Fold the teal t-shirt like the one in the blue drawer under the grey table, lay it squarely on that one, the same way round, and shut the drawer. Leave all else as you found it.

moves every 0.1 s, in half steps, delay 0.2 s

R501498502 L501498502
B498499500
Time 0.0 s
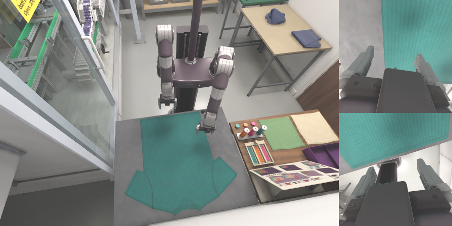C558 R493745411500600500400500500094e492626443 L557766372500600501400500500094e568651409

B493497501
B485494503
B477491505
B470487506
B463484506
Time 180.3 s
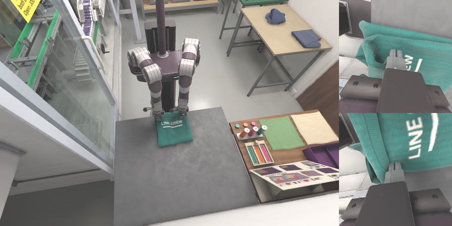C558 R474786411500600500515500401002e476659409 L520788418500600500515500401002e521660421

R495502529504500502500e505502504 L495498529e491500496
R497502528504500502500e509504504 L497498528503500498500e495500496
R497500528504500502500 L497500528503500498500
R495500529504500502500 L495500529504500500500
R495500529504500502500 L495498529504500500500
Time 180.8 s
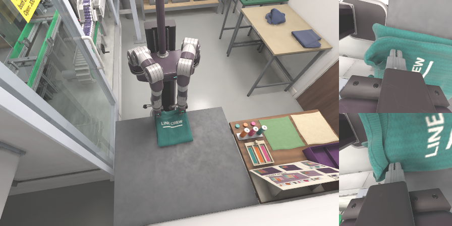C558 R473786419498600503514503401002e478660411 L519787425501600503515503401002e518660422

R497500528 L497498528504500500500
R496500527504500502500 L497498528503500498500
R496500517 L497498518502500499500
hold
hold
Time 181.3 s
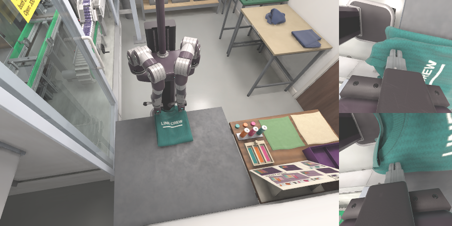C558 R471787425496600506514506401002e480661412 L518787432502600506516506401002e515660423

hold
hold
hold
hold
hold
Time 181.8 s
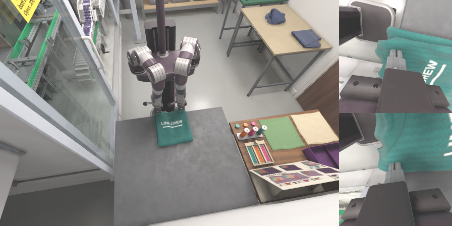C558 R471787425496600506514506401002e480661412 L518787432502600506515506401002e515660423

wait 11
R499472503496498498534 L501470502498500501540
R498448501492498495500 L502444499492502503540
R492452484484500494500 L514446481482502502540
R483470461477500493500 L529462463477500501540
R478482447472500494500 L534472450474500500540
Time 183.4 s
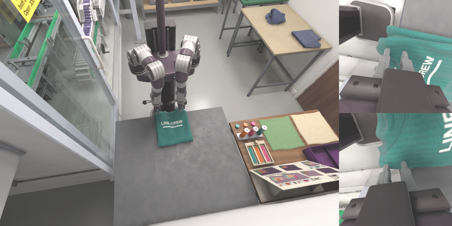C558 R471780424499600502515502401036e478653414 L519780431501600502514502401042e518652426

R478484443471500495500 L537474443471500499540
R476484444470500493500 L537474443468500499534
R476482447470500493500 L538474445468500499500
R477482448468500494500 L538472448468500499500
R477482446468500494500 L537472446468500499500
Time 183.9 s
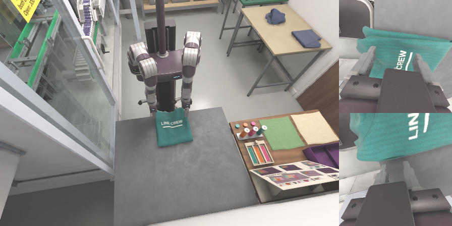C558 R465775410505597477515476404036e467651411 L528773417500597476514477404085e529647427

R477482446470500493500 L538472445468498499500
R477482448471500495500 L536474449471498499500
R484488467482500497500 L523482469481500500500
L508492490492500498500
hold
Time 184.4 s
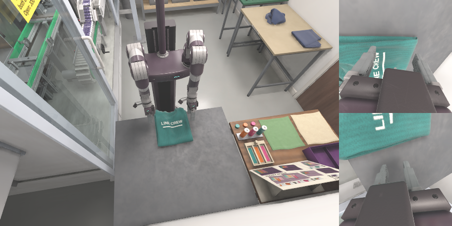C558 R459771396510587452513451414036e457653408 L538766402500587451515452414085e538646429

hold
hold
hold
B498501500
B493505499
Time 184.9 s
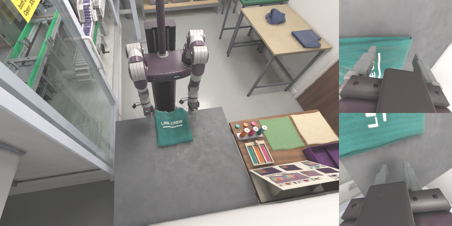C558 R459770395510587451513450414036e457654408 L538766402501587450514451414085e537646429

B486510498
B479516497
B472521496
B466526495
B460531495
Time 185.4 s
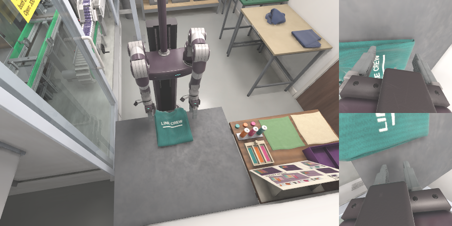C558 R463771405510587451512450414036e461654418 L542766411501587451514451414085e542646438

B456534494
B451537493
B449539493
B445541493
L501498502 B444542492
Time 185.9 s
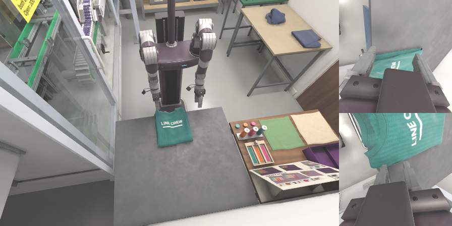C558 R476771433509587451510450414036e474654446 L555766437500587450512451414085e556646464

B444543492
B446542492
B447540493
B450538493
B453536493
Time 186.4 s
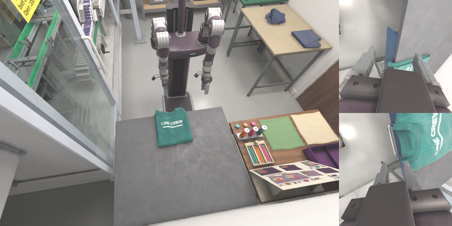C558 R494770469507587451507450414036e491654478 L573766471498587450509451413085e572646494

B458532494
B463528495
B468524496
B475519497
B482513498
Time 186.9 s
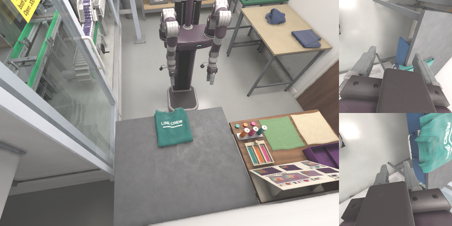C558 R505770490506587450506450414036e504654503 L584765491497587450507451413085e586646517

B490508498
hold
hold
hold
hold
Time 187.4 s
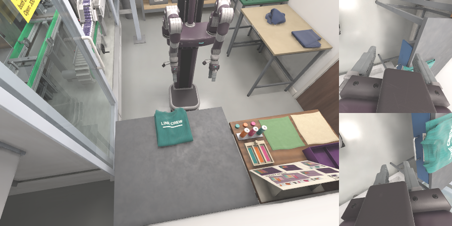C558 R508770496506587450505450413036e507654508 L587766495497587450507451413085e589646522

hold
R493520478490498499500
R485544450483498499500
R480556439480498498500 L499500498
R480554439480498498500
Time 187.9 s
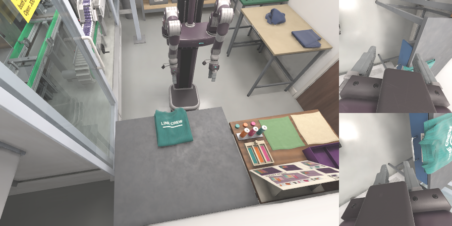C558 R506775490507584445506445417036e504660506 L587765496497587450507451413085e589646522

R481552441480498498500
R482552442478498500500
R482552442478498500500
R481552441478498500500
R480552442480498498500
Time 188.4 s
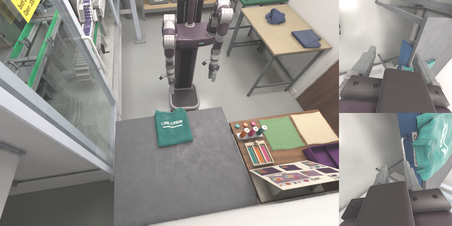C558 R501790473509572431507431428036e496681501 L587766495497587450507451413085e589646522

R481550444480496498500
R482550442480496498500
R482552442478498500500
R482550442478498500500
R483546447480498498500
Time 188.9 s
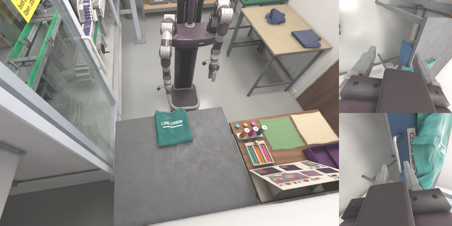C558 R496805457512558419508418443036e490703503 L587766495497587450507451413085e589646522

R488528470
R495508492
hold
hold
hold
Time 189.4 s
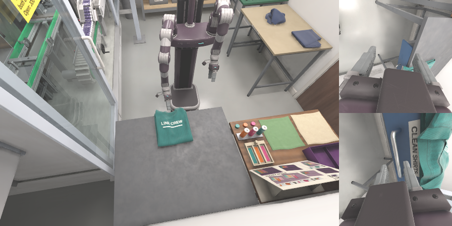C558 R493812449513550415508414450036e488714506 L587766495497587450507451413085e589646522

hold
R504506483
R506512468
R507514462497500499500
R506510465
R503506479
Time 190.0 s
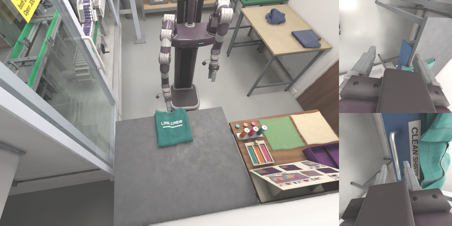C558 R494814444513550414508413451036e489718507 L587766495497587450507451413085e589646522

R501500494
hold
hold
R501498502
R501500497
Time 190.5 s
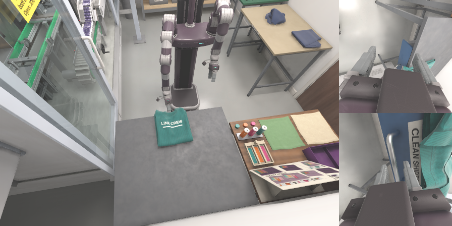C558 R495815440513549414507413451036e490720507 L587766495497587450507451413085e589646522

R503502493
R503504493
R503504493
R502504492
R502504492
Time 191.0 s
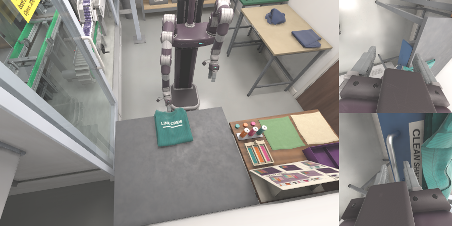C558 R495816438513549414507413451036e491722508 L587766495497587450507451413085e589646522

R501504494503500501500
R502502492
R502504492
R502504492
R502504492
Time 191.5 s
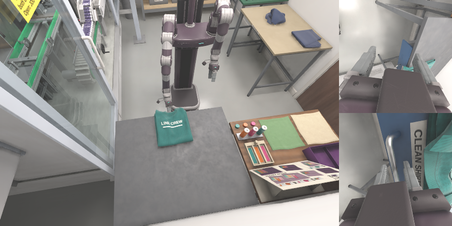C558 R496818436513550415508414450036e491724508 L587766495497587450507451413085e589646522

R502502492
R503502493
R502502496
R502500499
hold
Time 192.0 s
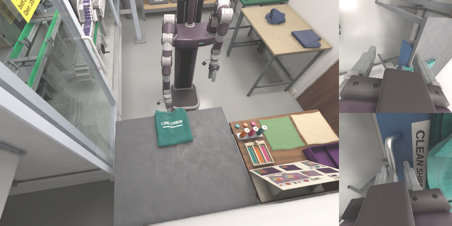C558 R496820433513550415508414450036e492727510 L587766495497587450507451413085e589646522

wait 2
R501498502500502500464
hold
R501498502500500500500
R500494500
hold
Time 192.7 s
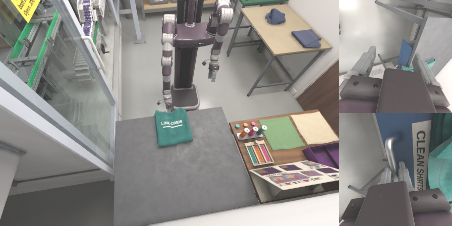C558 R496820433512551415507414450011e492727510 L587766495497587451507451413085e589646522

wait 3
R499494506
R497494518
R495494529
R494494535
R493494533
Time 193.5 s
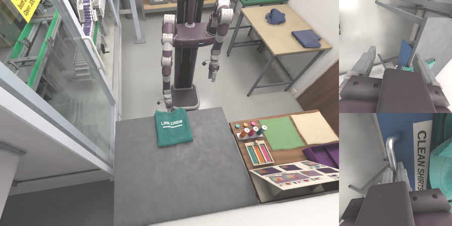C558 R496820436512551415508414450012e492725509 L587766495497587451507451413085e589646522

R494496535
R494496532
R493496530
R493496533
R493496533
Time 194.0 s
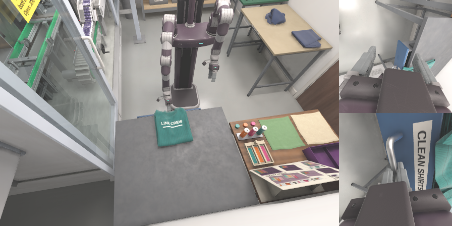C558 R495820444513551415508414450012e490723509 L587766495497587451507451413085e589646522

R493496533
R492496531
R493496533500502500500
R493496533
R493496526
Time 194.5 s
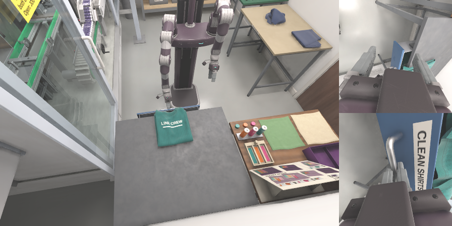C558 R494820452513551415507414450012e488722510 L587766495497587451507451413085e589646522

R495496515
hold
hold
hold
hold
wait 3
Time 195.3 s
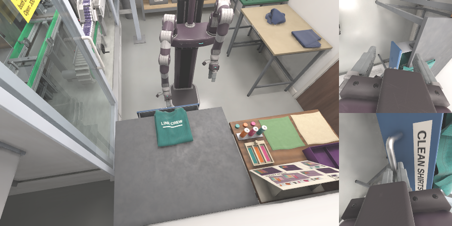C558 R493820455512551415507414450012e488722510 L587766495497587451507451413085e589646522

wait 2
R496496505
hold
R493496519
R490496537
R489496550
R489496550
R491496549
R491496549
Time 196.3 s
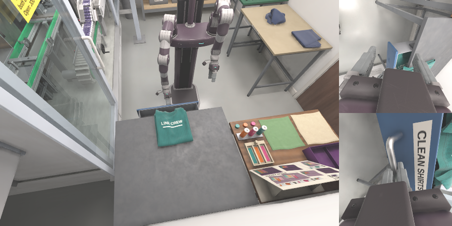C558 R492820465513551415507414450012e485722512 L587766495497587451507451413085e589646522

R491496549498504501500
R489496550
R489496550
R491496549
R491496549500504500500
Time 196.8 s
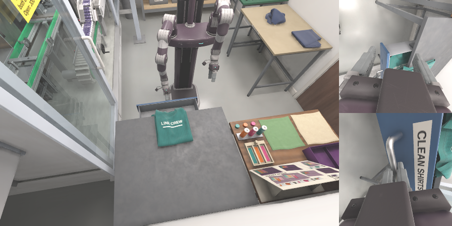C558 R490820476513550415507414450012e480723515 L587766495497587451507451413085e589646522

R491496549
R491496549500502500500
R492496550
R492496550
R492496550
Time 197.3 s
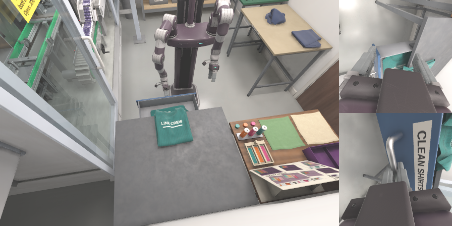C558 R489820488513550415507414450012e474725521 L587766495497587451507451413085e589646522

R492496550500502500500
R491496549
R491496549
R492496550
R492498550
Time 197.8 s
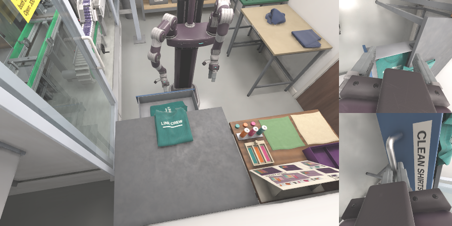C558 R487820500513550415507414450012e464727530 L587766495497587451507451413085e589646522

R493498549
R493498549
R493498549500502500500
R493498549
R494498546
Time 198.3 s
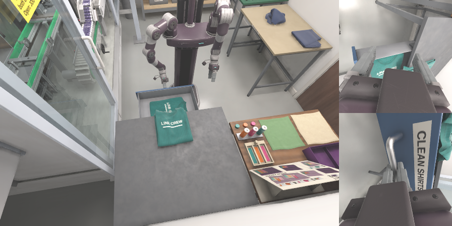C558 R485820514514550415508413451012e451729548 L587766495497587451507451413085e589646521

R495498534501502502500
R498498515
R500498504
hold
hold
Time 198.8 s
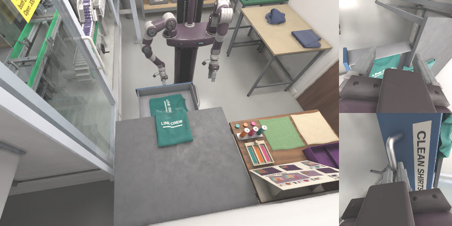C558 R484820519515550415508413451012e446730561 L587766495497587450507451413085e589646521

R500498507
R499498510
R499498513
R500498514
R498498515
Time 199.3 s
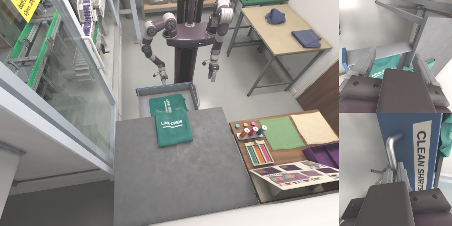C558 R484820520515550415508413450012e445730564 L587766495497587451507451413085e589646521

R500498514
R500498514
R500498514
R500498514
R499498513
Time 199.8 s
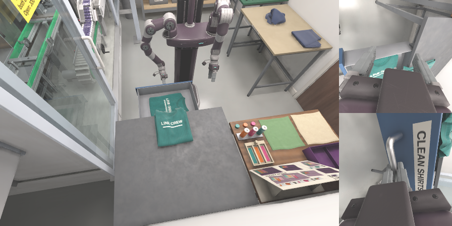C558 R484820524515550415508414450012e444730571 L587766495497587451507451413085e589646521

R499496513
R500496514
R500496514
R500496514
R500496514
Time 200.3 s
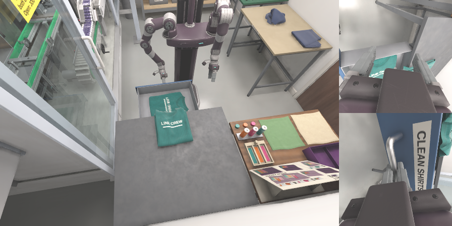C558 R483820526515550415508414450012e444730578 L587766495497587451507451413085e589646521

R499496513
R499496510
hold
hold
R500496504500502500524
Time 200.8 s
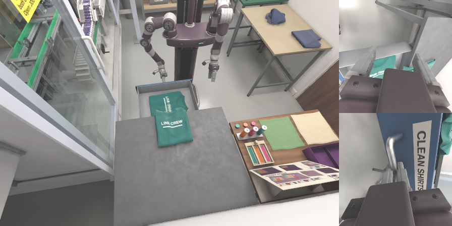C558 R483820529515550415508414450012e444730583 L587766495497587450507451413085e589646521

hold
R501498502
hold
hold
R500498500
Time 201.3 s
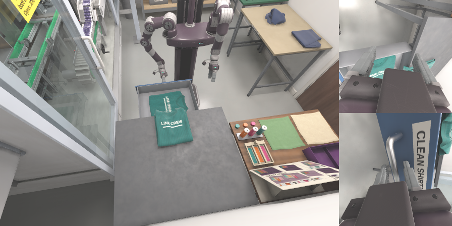C558 R483820529514550415507414450036e444730583 L587766495497587450507451413085e589646521

hold
R501498502
hold
hold
hold
hold
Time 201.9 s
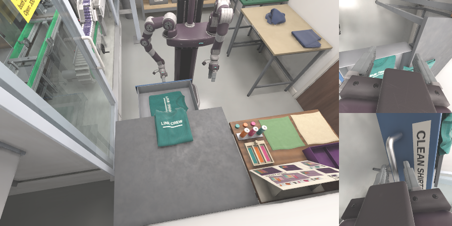C558 R483820529514550415507414450036e444729583 L587766495497587450507451413085e589646521

R502498499
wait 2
R497488521
R493476542
R493470552498498501500
R494472546
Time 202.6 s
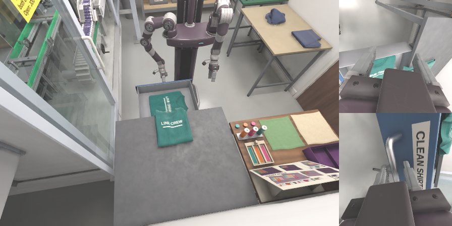C558 R482818531514550415507414450036e445727593 L587766495497587451507451413085e589646521

R497482528
R499494510502498499500
hold
hold
hold
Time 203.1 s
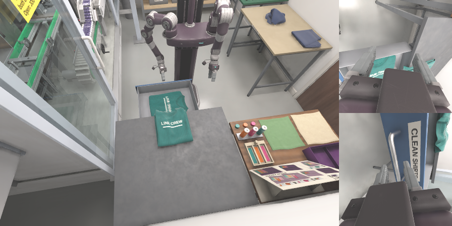C558 R481814539514550415508414450036e446723604 L587765495497587450507451413085e589646521

Re498500501 Le499500487
hold
hold
hold
hold
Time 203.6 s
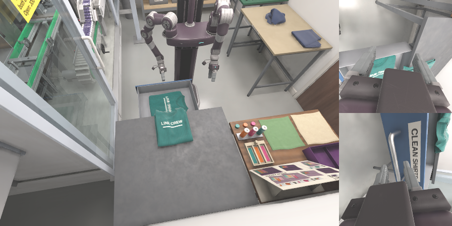C558 R481814539515550415508414450036e445723604 L587766495497587450507451413085e589646520

hold
hold
R500466504 L491502501491494496500
R500434507 L481502500482490495500
R500424507 L476502503477488493500
R504424500497498499500 L477502505477488493500
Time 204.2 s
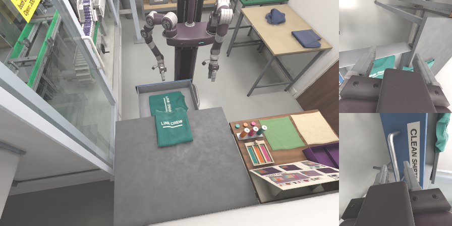C558 R481807540514551415508414450036e444718606 L585766495501584445509445417085e584649520

R513424487494494499500 L479502504477488493500
R520428475492492498500 L481502503479488492500
R523428469492492498500 L479500504479490492500
R524430466492492498500 L479500504477490493500
R528442458492492498500 L483500504480490494500
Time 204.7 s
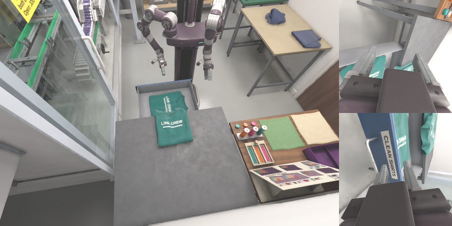C558 R484789537518548414509412453036e438703602 L579766496512571431513430430085e565659523

R534458450492494498500 L487502506485492495500
R542472443493494497500 L488500503486492497500
R546480438493494497500 L489500502486494497500
R545484436494494499500 L489500502488494496500
R544484434493496500500 L489500502488494496500
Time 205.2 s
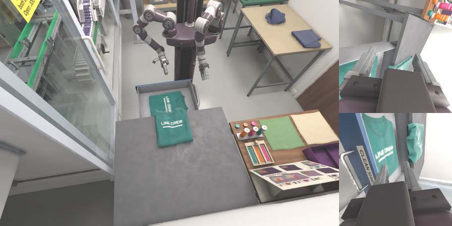C558 R492778524525543413510410458036e435700569 L575766497521558422515419443085e551667529

R545482436493496500500 L490500504488494496500
R544482439493496500500 L492500505488494496500
R544480439493496500500 L489498505488492496500
R544480439493496500500 L490498506488492496500
R544480439493496500500 L490498506489494498500
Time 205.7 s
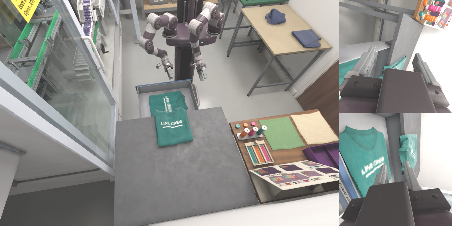C558 R503774506531539413511408463036e464697520 L572767497528548417514412454085e543672536

R544480434493494500500 L489500505489496498500
R545480436493494500500 L493500504492496498500
R542480440494496499500
R528488466496498498500
R511494491
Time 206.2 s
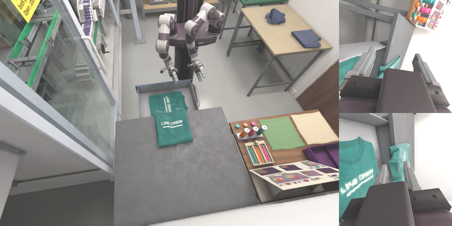C558 R514769489536534413513406468036e492689507 L569767498533540415514408463085e538676540

hold
hold
hold
hold
L504498502
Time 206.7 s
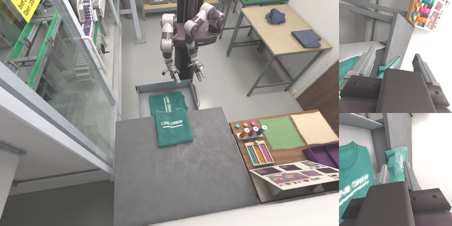C558 R516768486536533413512405470036e494688507 L569767498533540415514408463085e538676540

L504498502
hold
hold
B501500496
B504500483
B507500466
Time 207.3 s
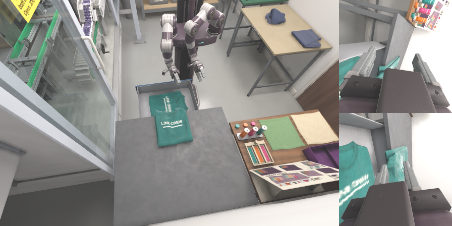C558 R516768486536533413512405470036e493688507 L569767498533540414514408463085e538676539

R501500502 B511500451
B513500441
B514500435
B514500437
B513500443
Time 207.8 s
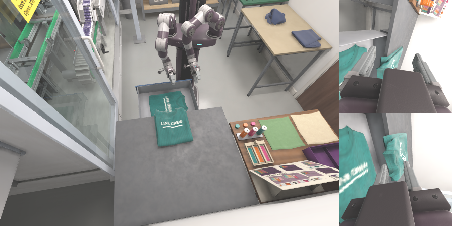C558 R500768487522533408507405468036e478688512 L554767490519540410507408461085e529676536

B510499455
L504498502 B506499471
B503500488
hold
hold
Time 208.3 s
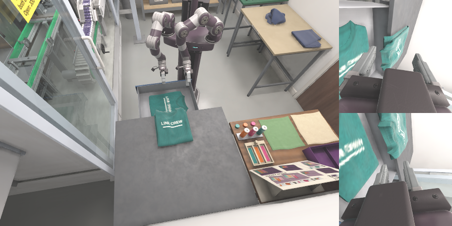C558 R482768491506533406501405467036e468688518 L536767485504540408501408460085e520676534

hold
hold
hold
hold
hold
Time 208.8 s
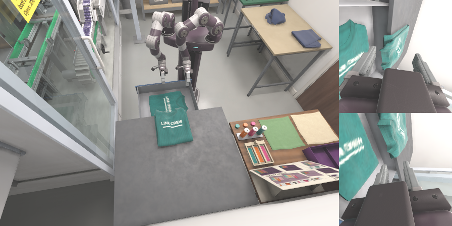C558 R483768490506533406501405467036e468688518 L537767485504540408501408460085e521676534

R503500501 L503500501
R503510501e500512500 L503510501e500512500
R501526502e500526500 L501526502e500528500
R501536502e500538500 L501536502e500538500
R501536502e500538500 L501536502e500538500
